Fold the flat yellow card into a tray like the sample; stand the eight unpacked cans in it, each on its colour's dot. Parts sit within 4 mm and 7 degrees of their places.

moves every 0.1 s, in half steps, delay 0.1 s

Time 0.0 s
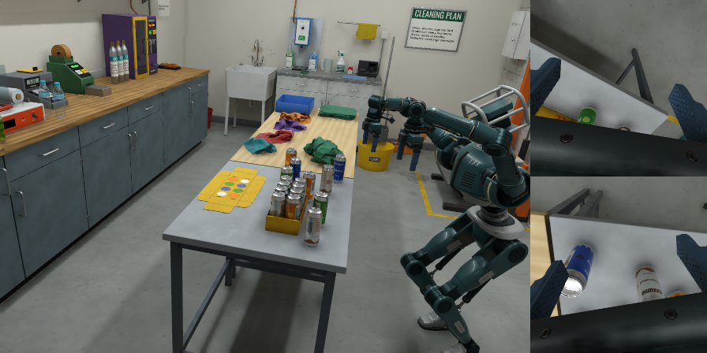C523 R632653722500600500511500401110e687611771 L643637627500600500512500401110e711602604

hold
R500496500 L500496500
R500484500e500484500 L500484500e500484500
R500468500e500468500 L500470500e500468500
R500454500e500458500 L500456500e500458500
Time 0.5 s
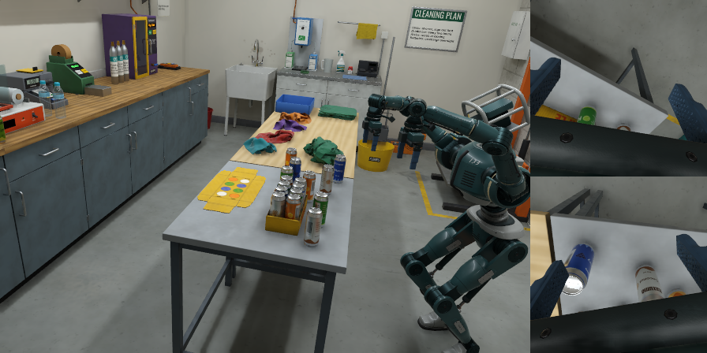C523 R632650722500600500511500401110e687610771 L643634627500600500512500401110e711601604

R500446500e500454496 L500446500e498456504
R500450500e500454498 L500450500e500456504
R500458500e500458500 L500458500e500458500
R500460500e500458500 L500458500e500458500
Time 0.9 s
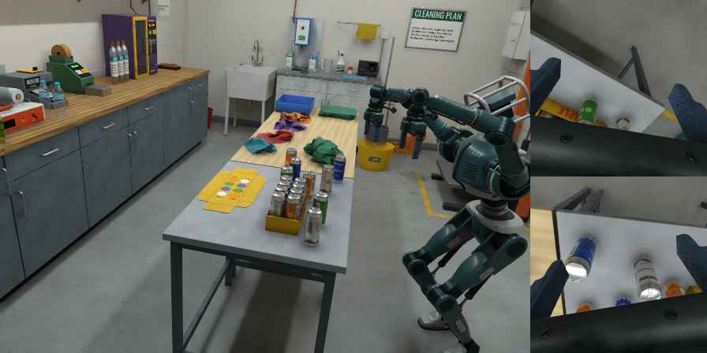C523 R632640722500600500511500401110e687601771 L643624627500600500512500401110e711592605

R500460500e500458500 L500458500e500458500
R500458500e500458500 L500458500e500458500
R500456500e500458500 L500458500e500458500
R500460500e500458500 L500460500e500458500
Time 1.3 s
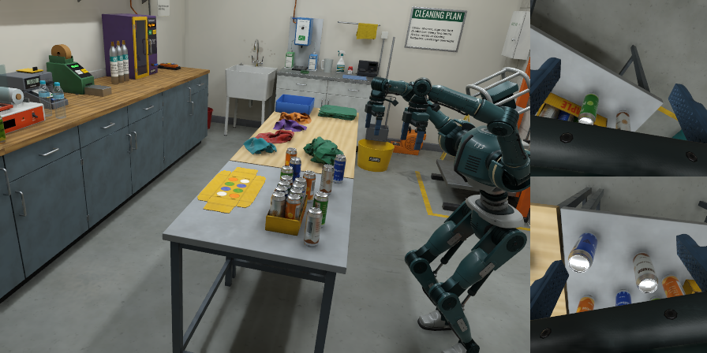C523 R632631722500600500511500401110e687592771 L643615627500600500512500401110e711583605

R500464500e500460502 L500464500e500458498
R500474500e498462504 L500474502e502460494
R500486500 L500486500
hold
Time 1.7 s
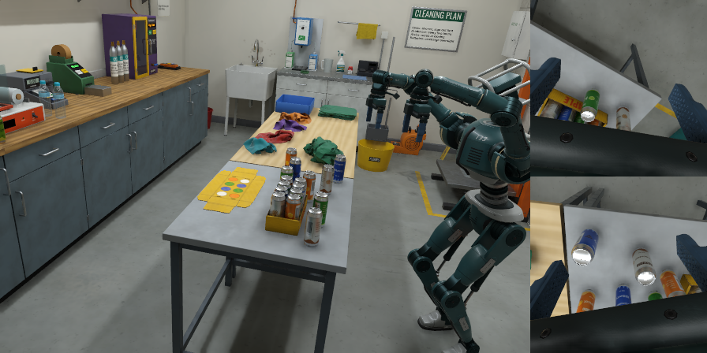C523 R632624722500600500511500401110e687584771 L643608628500600500512500401110e711574604

hold
hold
hold
hold
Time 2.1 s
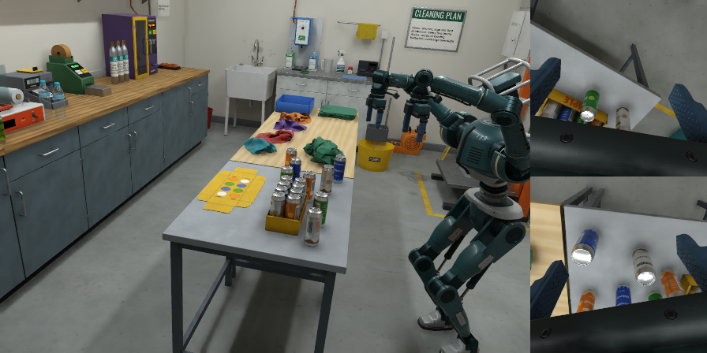C523 R632624722500600500511500401110e687583771 L643608627500600500512500401110e711574604

B502501502
B506504505
B511508509
B516512513
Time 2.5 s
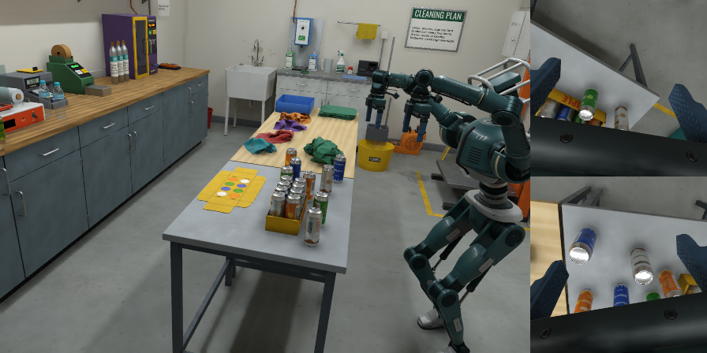C523 R630624720500600500512500401110e686583770 L643608625500600500513500401110e711574603

L498502498 B520515517
B524518521
B528521524
B532524528
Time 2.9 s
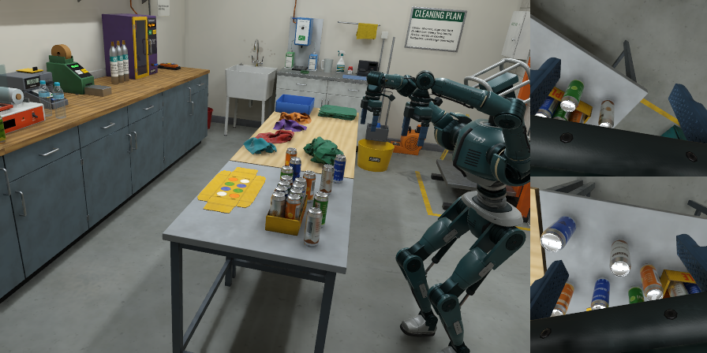C523 R621624705500600500517500402110e675583760 L638608611500600500518500402110e708574594

B536526531
B540529534
B542532536
B545535539
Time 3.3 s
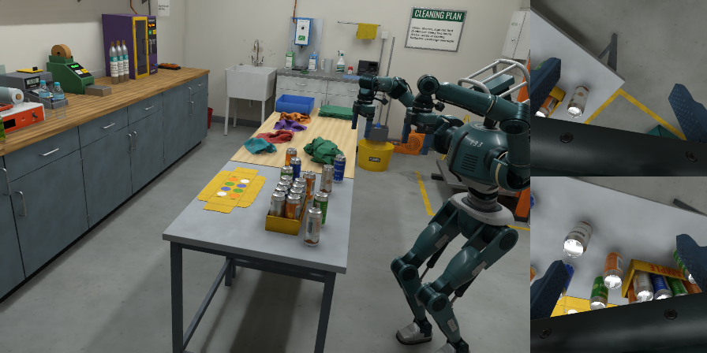C523 R606624678500600500527500404110e656583739 L632608587500600500527500404110e704574577

B548537542
B550538544
B552540546
B553541546
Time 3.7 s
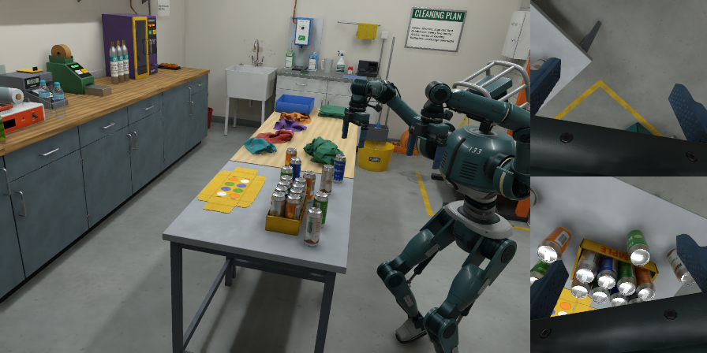C523 R591624640500600500538500408110e633583708 L628608553500600500539500408110e700574552

B554542547
B556543548
B556543549
B555543549
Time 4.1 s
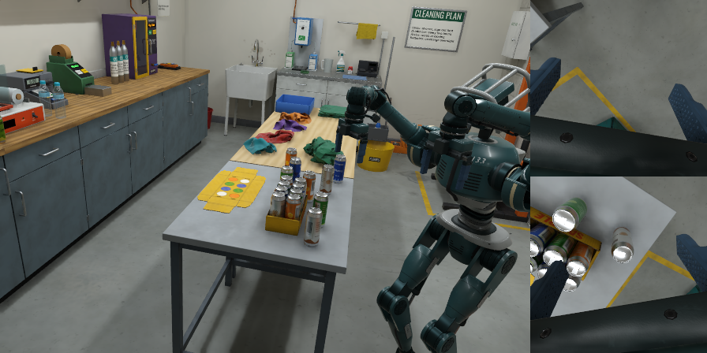C523 R579624595500600500551500414110e612583668 L628608514500600500551500414110e700574524

B555543548
B554542547
B553541547
B552540546
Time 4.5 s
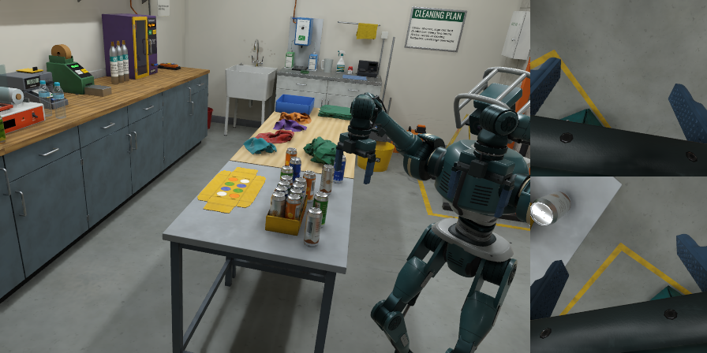C523 R574624549500600500563500422110e596583626 L634608476500600500563500422110e703574496

B551539544
B549537542
B546535540
B542532537
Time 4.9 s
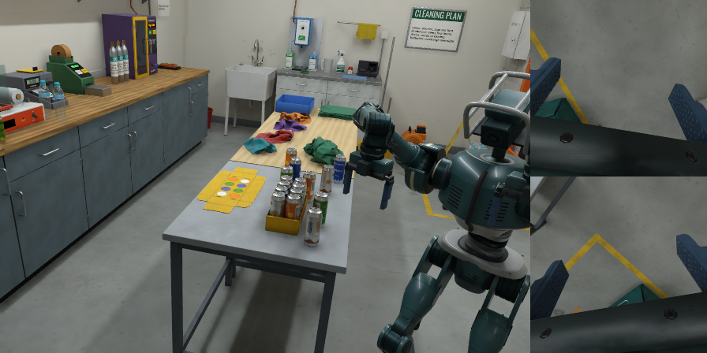C523 R575624507500600500572500431110e587583585 L644608442500600500572500431110e711574470

B540530534
B536527531
B533525528
B529521525
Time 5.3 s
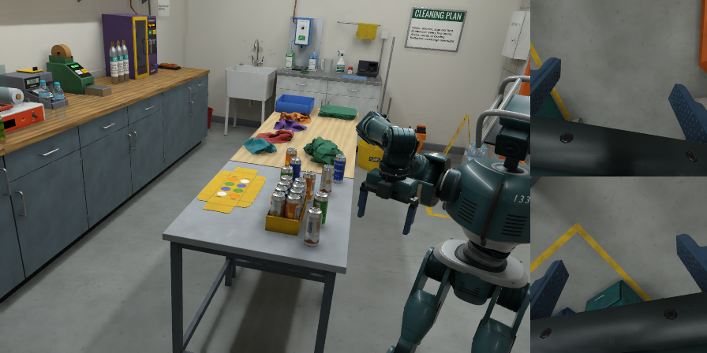C523 R580624475500600500579500438110e584583553 L655608417500600500579500439110e718574451

B525518522
B520515518
B516512514
B511508510
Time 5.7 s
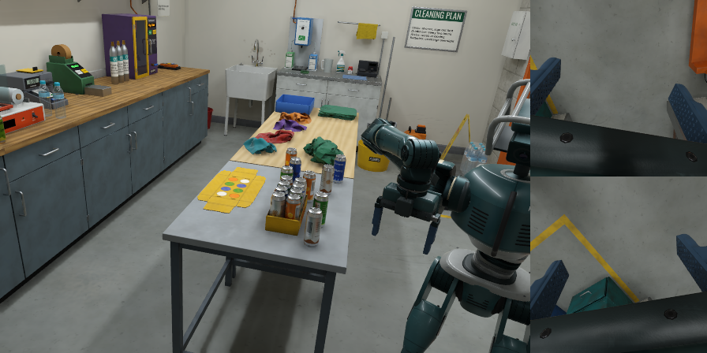C523 R584624456500600500582500443110e583583532 L662608402500600500582500443110e724574439

B507505506
hold
hold
hold
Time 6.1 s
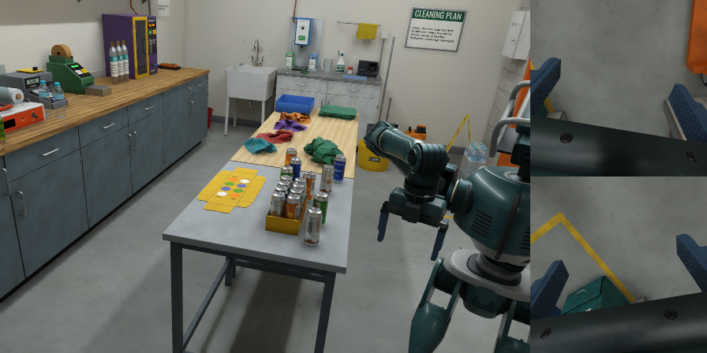C523 R585624451500600500583500444110e583583526 L664608399500600500583500445110e726574435

hold
hold
hold
B503500497
B508501493
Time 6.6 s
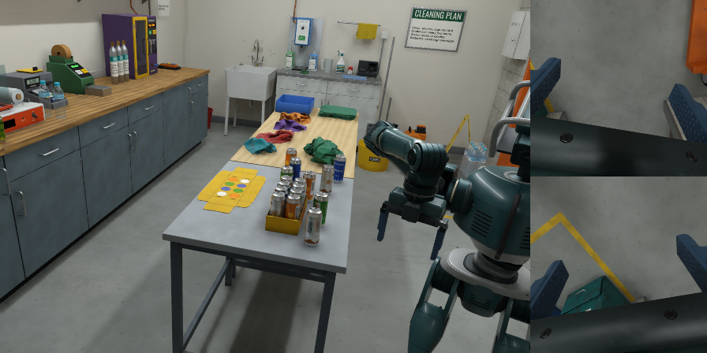C523 R585624452500600500583500444110e583583526 L664608399500600500583500445110e726574436

B513501489
B518501485
B522501480
B527502476
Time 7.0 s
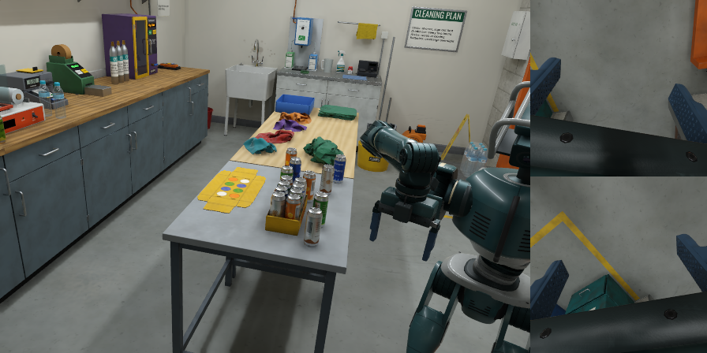C523 R579624450500600500581500441110e581583525 L657608395500600500581500442110e721574431

B532502472
B536502469
B541502465
B545503461
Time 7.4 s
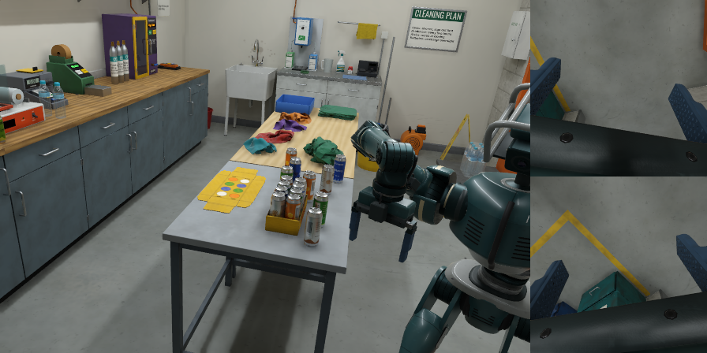C523 R566624449500600500576500435110e574583523 L638608387500600500576500435110e706574418

B549503457
B552502454
B555502451
B559502448
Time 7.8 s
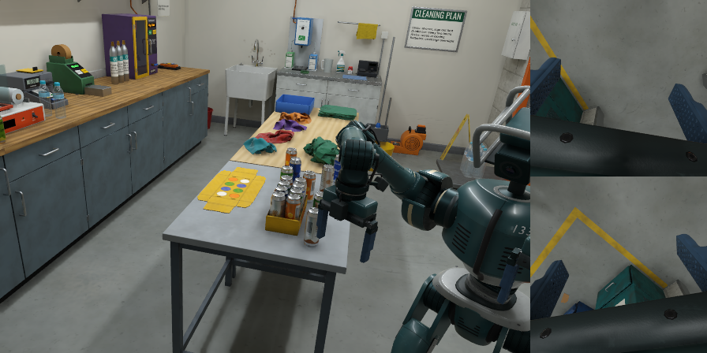C523 R545624448500600500567500425110e563583521 L608608377500600500567500426110e681574400

B563502445
B565502443
B568502440
B570502439
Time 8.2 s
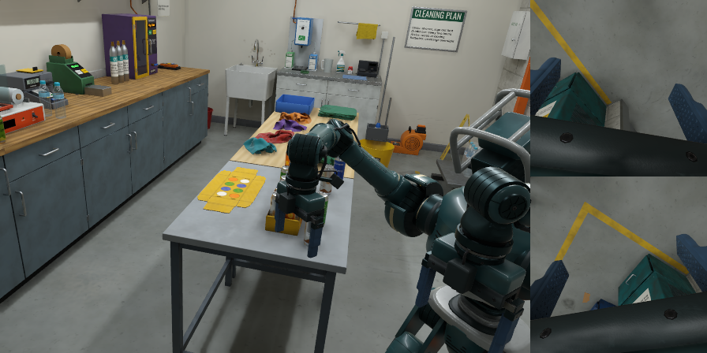C523 R518624451500600500553500416110e548583520 L569608371500600500554500416110e646574382

B573502437
B574502435
B575502434
B576502433
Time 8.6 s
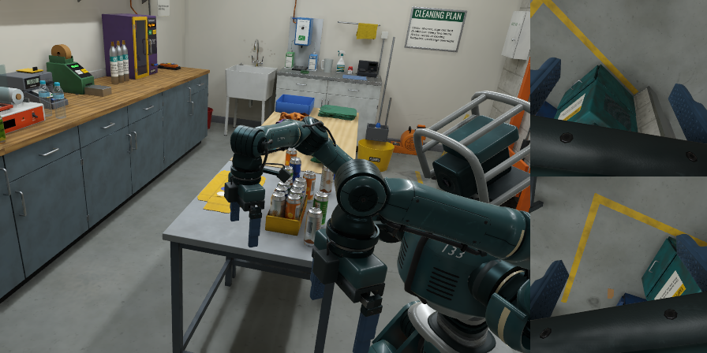C523 R489624460500600500537500407110e531583522 L524608372500600500537500407110e602574368

B577502433
B578502432
B578502432
B577502432
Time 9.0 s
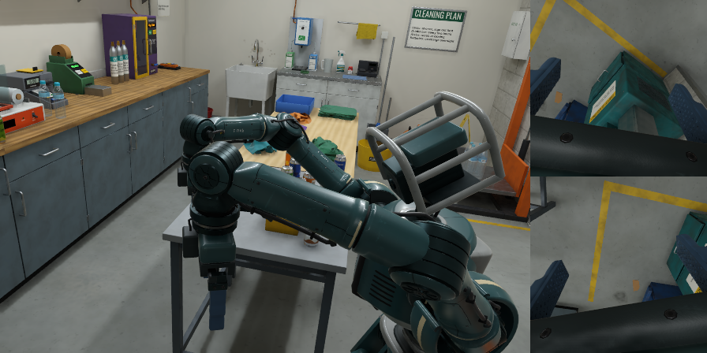C523 R460624475500600500518500402110e514583527 L477608382500600500518500402110e553574363

B577502433
B576502433
B575502434
B574502435
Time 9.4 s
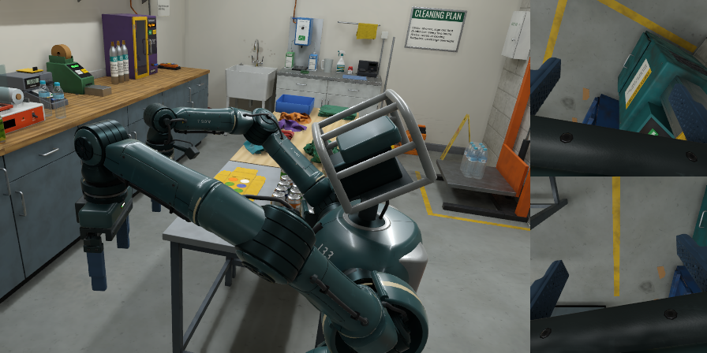C523 R435624496500600500498500400110e498583536 L433608401500600500498500400110e504574367

B572502438
B570502439
B567502441
B564502443
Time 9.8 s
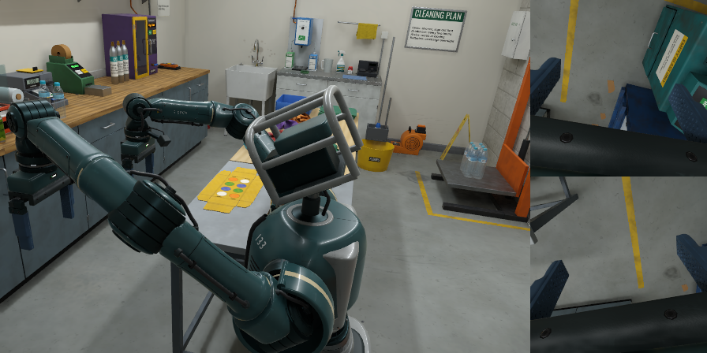C523 R415624519500600500480500402110e485583547 L397608426500600500480500402110e459574380

B562502446
B559502449
B555502452
B551502455
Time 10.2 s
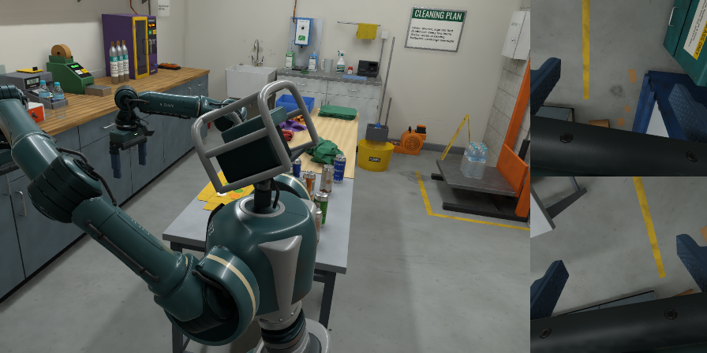C523 R402624541500600500465500406110e476583559 L369608452500600500465500406110e423574398

B548503458
B544503462
B539502465
B535502469
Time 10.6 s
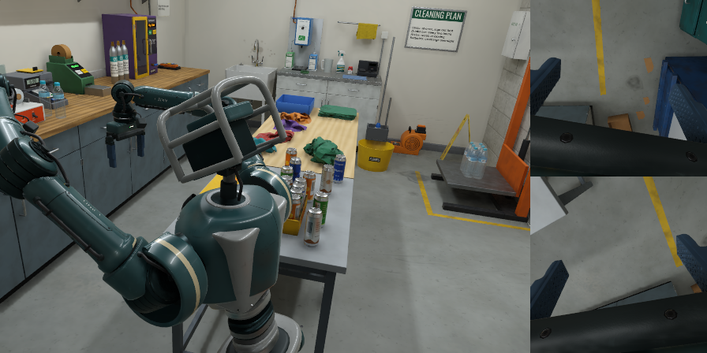C523 R395624559500600500454500411110e470583568 L352608475500600500454500411110e398574416

B531502473
B526502477
B521501481
B516501486
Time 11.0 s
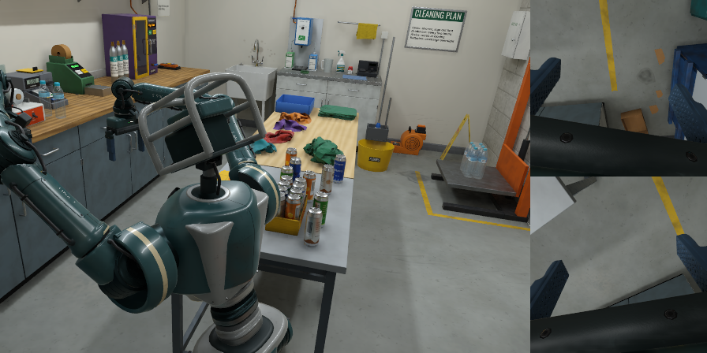C523 R392624572500600500447500415110e466583575 L342608491500600500447500415110e382574429

B511501490
B507501494
hold
hold
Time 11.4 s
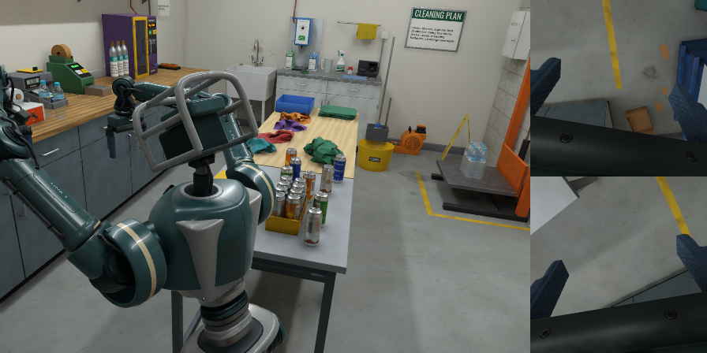C523 R391624576500600500445500417110e465583578 L339608496500600500445500416110e376574434

hold
hold
B502501498
B505503495
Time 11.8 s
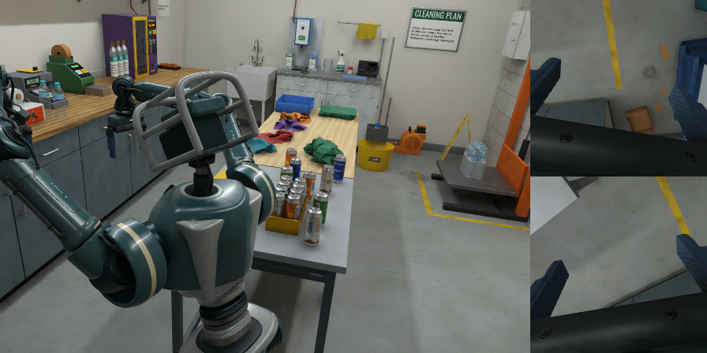C523 R391624576500600500445500417110e465583578 L339608496500600500445500416110e376574434

B507506491
B509508488
B511510486
B514511483
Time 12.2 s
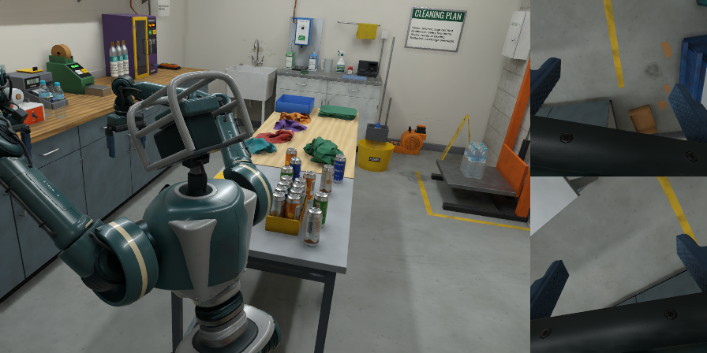C523 R390624577500600500442500418110e465583578 L336608499500600500443500418110e372574436

B516513480
B518515477
B521517474
B523519471
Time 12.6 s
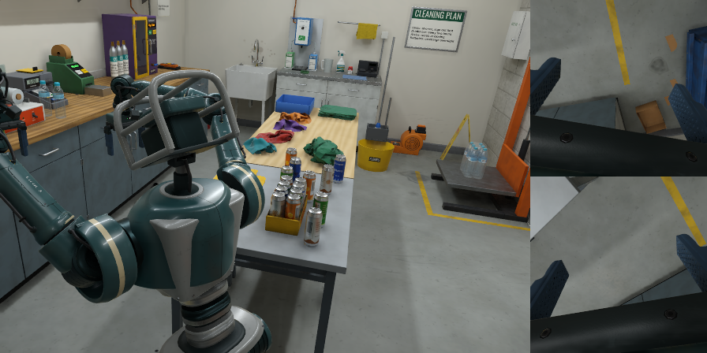C523 R388624581500600500438500422110e462583577 L329608507500600500438500422110e362574441

B525520468
B527522466
B530524463
B532525461
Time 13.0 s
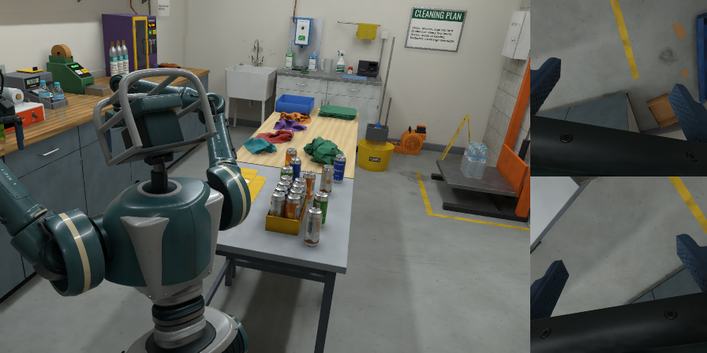C523 R385624588500600500430500428110e459583577 L320608519500600500431500428110e347574450

B534526458
B535528456
B537529455
B539531452
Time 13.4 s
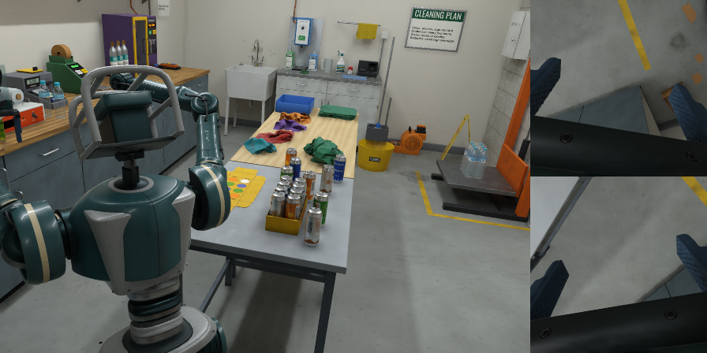C523 R382624597500600500422500437110e455583576 L309608537500600500422500437110e328574465

B541532450
B542533448
B543533447
B544534445
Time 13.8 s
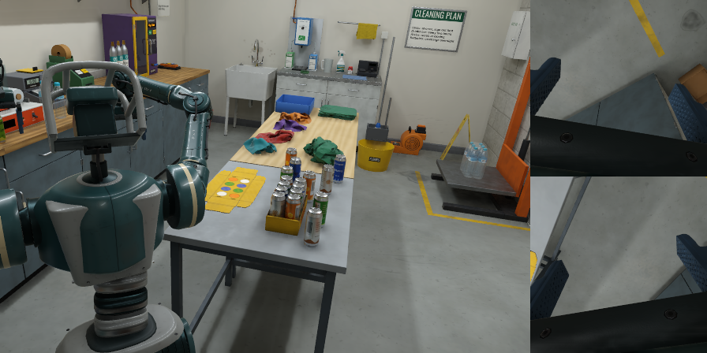C523 R380624608500600500414500450110e449583577 L298608559500600500414500449110e307574485

B546535443
B548536442
B548537442
B549537441
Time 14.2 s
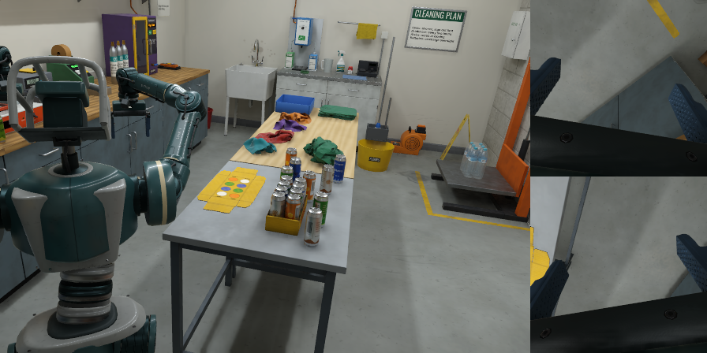C523 R380624620500600500406500465110e443583578 L292608586500600500407500464110e288574511

B549538439
B550538439
B551539437
B551538438
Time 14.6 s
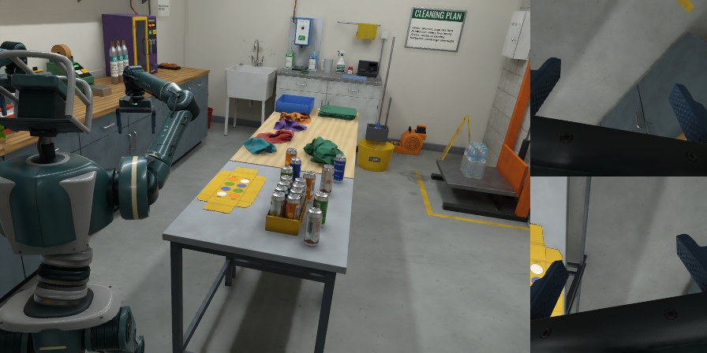C523 R383624633500600500402500482110e437583581 L289608616500600500402500482110e272574542

B551539437
B551539437
B552539437
B552539437
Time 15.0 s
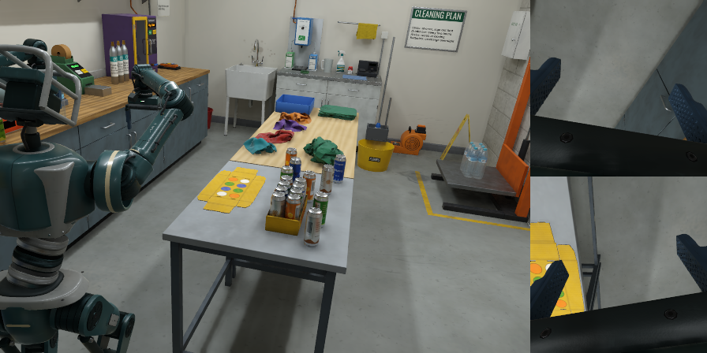C523 R388624646500600500400500501110e431583584 L292608646500600500400500500110e262574577

B551539437
B550539438
B550538439
B550538440
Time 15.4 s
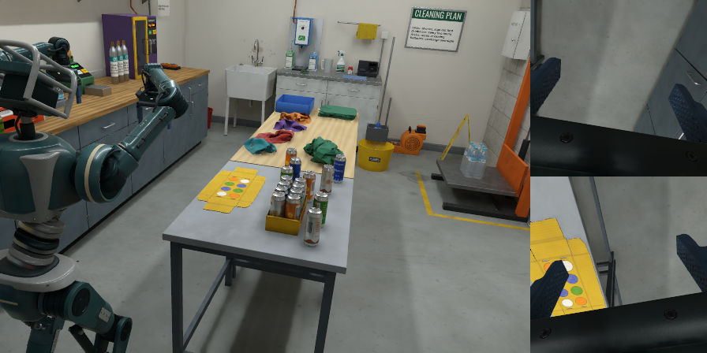C523 R395624658500600500402500519110e426583589 L301608675500600500402500519110e259574613

B548537441
B548537441
B547536443
B546535444
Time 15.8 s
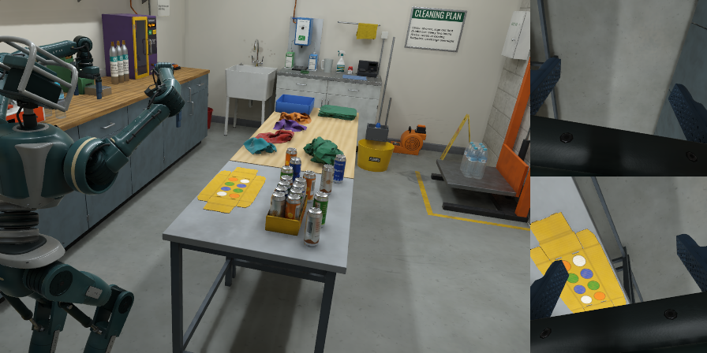C523 R403624667500600500407500536110e422583595 L314608701500600500406500535110e261574647

B544534445
B543533447
B542532449
B540531451
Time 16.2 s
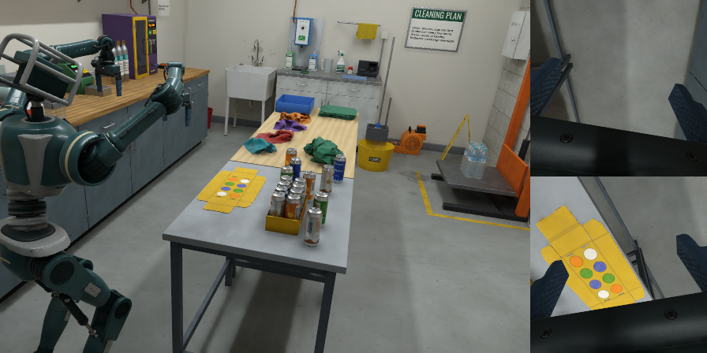C523 R412624675500600500414500550110e419583600 L330608722500600500413500550110e269574678

B538530452
B537529454
B535528456
B533527459
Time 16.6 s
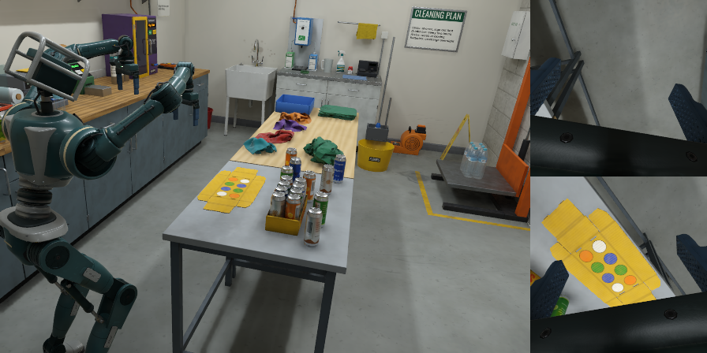C523 R421624680500600500421500562110e418583605 L346608738500600500421500561110e280574704

B531525461
B529523464
B527521467
B525520469
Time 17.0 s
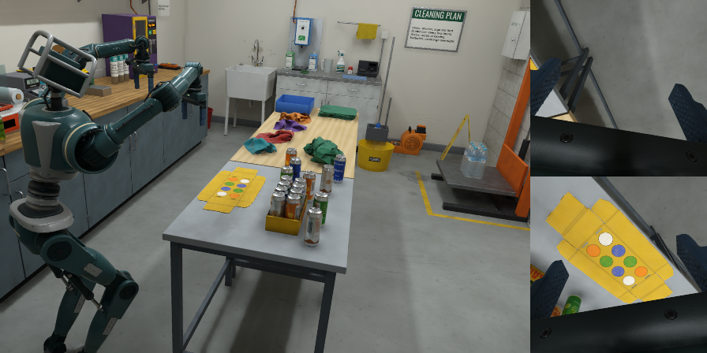C523 R429624684500600500429500570110e417583610 L361608750500600500428500570110e292574723

B523519471
B520517474
B518515477
B516513480
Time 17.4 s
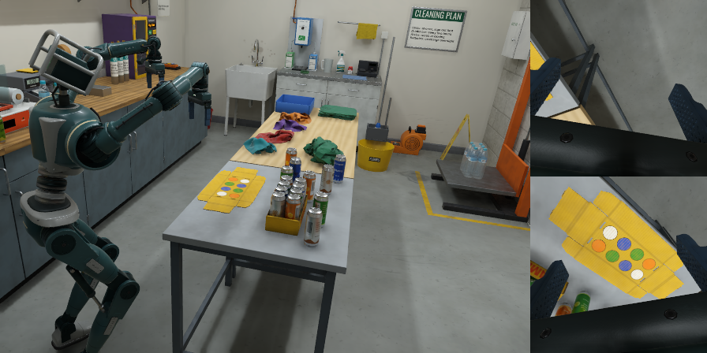C523 R435624685500600500435500576110e417583613 L372608757500600500434500576110e302574737

B514511483
B511509487
B508507490
B506505492
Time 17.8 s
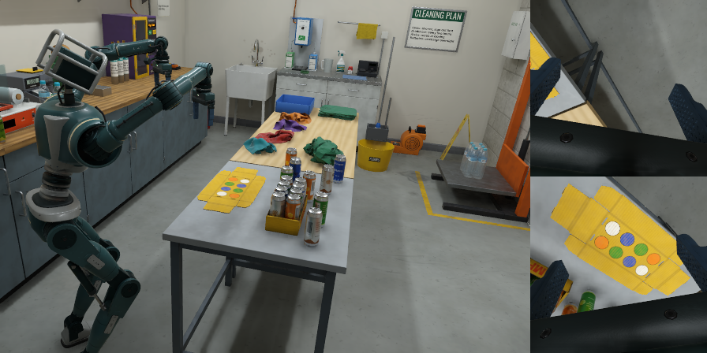C523 R438624686500600500438500579110e417583615 L379608761500600500438500578110e308574745

B504503495
hold
hold
hold
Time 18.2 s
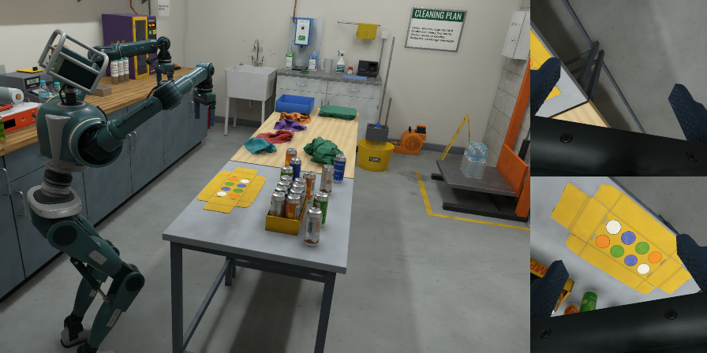C523 R439624687500600500439500580110e417583615 L381608762500600500439500579110e311574747

hold
hold
B500500499
B502502494
B506506485
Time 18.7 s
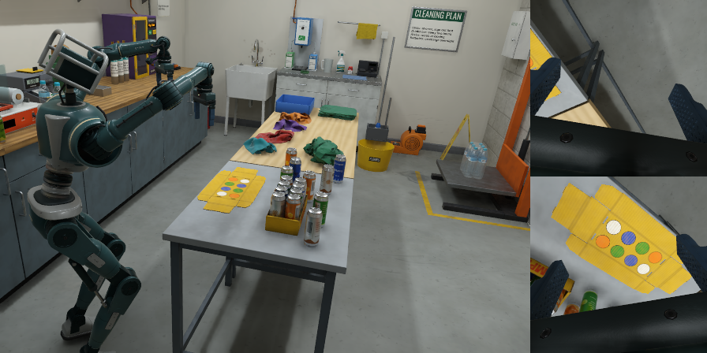C523 R439624686500600500440500580110e417583615 L381608762500600500439500579110e311574747

B510510475
B513514465
B517517455
B521520446
